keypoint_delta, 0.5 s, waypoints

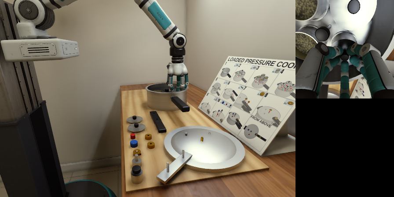R 148 234 871, 0 100 0, 82 0 -57, 22, tips 0 -19 146, 18 -6 146, 11 15 146, -11 15 147, -18 -6 146. Base. Camera 328, -1 30 96, 100 4 0

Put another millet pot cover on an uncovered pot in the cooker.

R496452498500499498500499498t500500500i501500500m500500500r499501500l500500500 B500500500
